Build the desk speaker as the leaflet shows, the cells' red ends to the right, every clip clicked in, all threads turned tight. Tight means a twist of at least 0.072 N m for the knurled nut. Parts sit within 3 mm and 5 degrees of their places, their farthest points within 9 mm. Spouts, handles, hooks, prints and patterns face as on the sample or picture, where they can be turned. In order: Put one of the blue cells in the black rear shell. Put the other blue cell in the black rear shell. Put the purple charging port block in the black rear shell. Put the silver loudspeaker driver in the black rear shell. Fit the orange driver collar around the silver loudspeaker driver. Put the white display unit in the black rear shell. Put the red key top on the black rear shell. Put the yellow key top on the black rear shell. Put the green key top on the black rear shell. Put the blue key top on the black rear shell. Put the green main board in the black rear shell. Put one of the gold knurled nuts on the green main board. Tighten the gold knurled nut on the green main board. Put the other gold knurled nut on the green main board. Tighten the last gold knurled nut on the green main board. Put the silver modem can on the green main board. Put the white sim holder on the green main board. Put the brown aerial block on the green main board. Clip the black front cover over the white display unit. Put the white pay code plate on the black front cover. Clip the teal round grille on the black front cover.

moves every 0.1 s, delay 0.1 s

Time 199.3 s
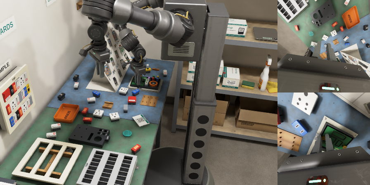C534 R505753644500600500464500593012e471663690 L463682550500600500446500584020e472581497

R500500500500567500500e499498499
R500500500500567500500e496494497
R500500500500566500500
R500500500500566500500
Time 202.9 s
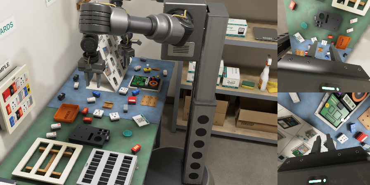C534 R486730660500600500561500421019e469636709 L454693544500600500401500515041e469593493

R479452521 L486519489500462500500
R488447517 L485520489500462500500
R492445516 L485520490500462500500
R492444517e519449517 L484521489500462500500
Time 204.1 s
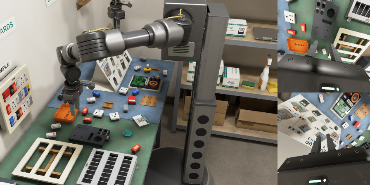C534 R473682677500600500562500421019e489590731 L434721530501600500485500401041e466617490

L480527486499461500500
L481526487500462500500
L481526487500462501500
L483525488500462501500
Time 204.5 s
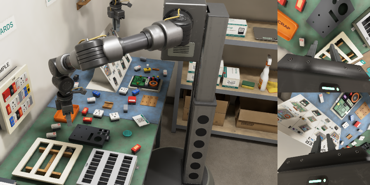C534 R473681677500600500562500421019e489590731 L426732524501600500537500407041e464626492

L485524490500462501500
L488522491500462500500
L490520494500463500500
L493519496500464500500e499517508
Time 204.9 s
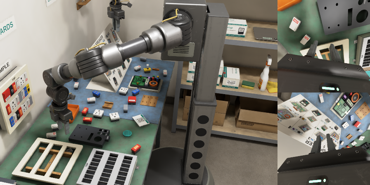C534 R473681676500600500562500421019e489590731 L420741520501600500579500439041e463636495

L496516498500469501500
L498511498499476501500
R501500500 L499506499500485500500
L500503500500491500500
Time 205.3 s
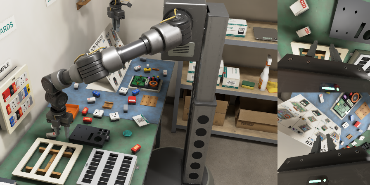C534 R473682677500600500562500421019e489590731 L418747519500600500596500473041e463642497

L500501500
hold
hold
hold
L499505500
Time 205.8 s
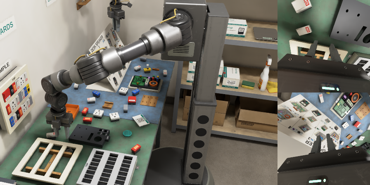C534 R473681677500600500562500421019e489590731 L418747519500600500598500479041e463643497

L497511500
L496517498
L495518496
L495513490
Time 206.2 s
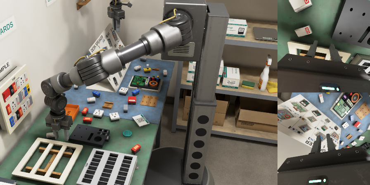C534 R473681677500600500562500421019e489590731 L417752519500600500598500478041e463645500

L495506486
L496500483
L497500482
L497500483
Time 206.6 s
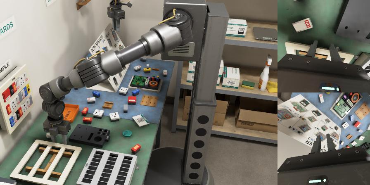C534 R473681677500600500562500421019e489590731 L415754514500600500598500478041e463648501

L496500484
L497500487
L498500491
hold
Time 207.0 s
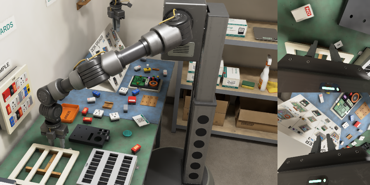C534 R473682677500600500562500421019e489590731 L414754508500600500598500478041e463648500

L500499499
L502495502
L503490504500501500500
L504488504500505500500
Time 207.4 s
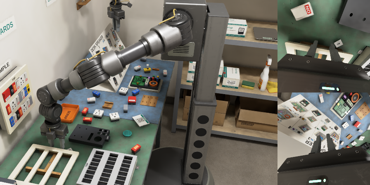C534 R473681676500600500562500421019e489590731 L414753508500600500598500478041e464648500

L504489504500510500495
L505491503500515500500
L507493502500518500500
L509495500500519500500
